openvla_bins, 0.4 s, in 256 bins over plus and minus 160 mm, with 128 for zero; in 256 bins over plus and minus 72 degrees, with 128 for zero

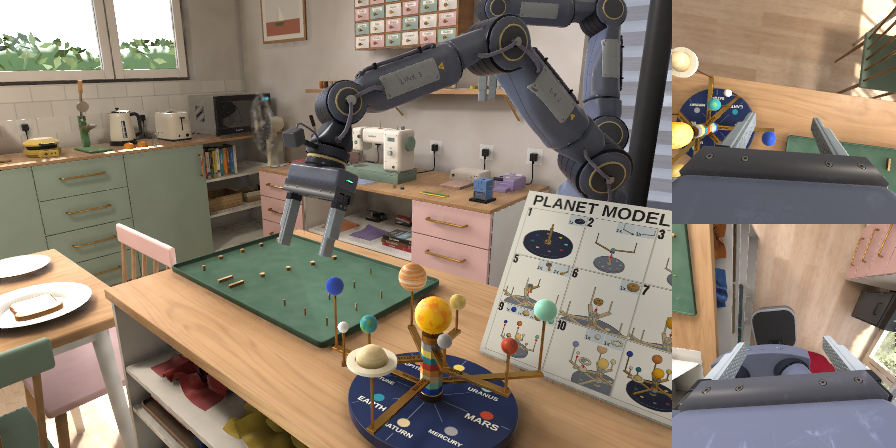R 424 -360 1384, 3 96 29, 48 -27 83, 110. L -48 30 771, -25 97 -3, -74 -17 64, 80. Base. Camera 1317, -3 -96 -29

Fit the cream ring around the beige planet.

128 128 128 128 128 128 255 108 114 177 128 128 128 186 128 128 128
